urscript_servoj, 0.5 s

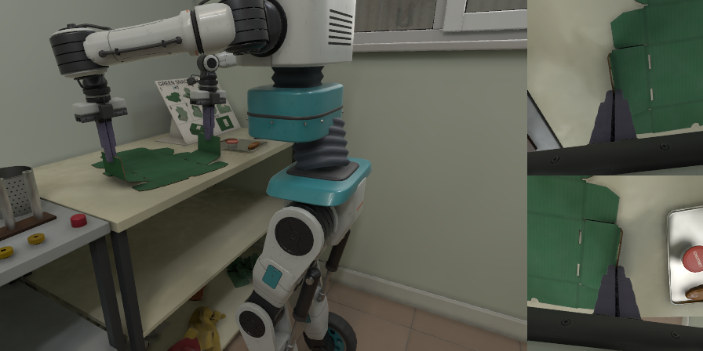R joints 83 38 -95 100 84 -78 76, 461 -146 861, 2 6 -100, -22 -97 -6, 2. L joints 79 36 -87 78 85 -83 29, 543 211 863, -1 -5 -100, -22 -97 5, 2. Torso joints 373. Base. Camera -336 837 1143, 47 -82 -33, -87 -50 -1
servoj([1.4485, 0.6637, -1.6589, 1.7504, 1.4581, -1.3693, 1.3232]) # right
rq_move(252) # right
servoj([1.3840, 0.6300, -1.5160, 1.3536, 1.4772, -1.4549, 0.4991]) # left
rq_move(252) # left
set_torso([0.373])
set_base([0.000, 0.000, 0.0000])

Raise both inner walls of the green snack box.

servoj([1.5573, 0.5773, -1.6316, 1.7115, 1.5528, -1.4876, 1.1917]) # right
rq_move(255) # right
servoj([1.4736, 0.5858, -1.5157, 1.6462, 1.4994, -1.5655, 0.9992]) # left
rq_move(255) # left
set_base([0.000, 0.000, -0.0005])
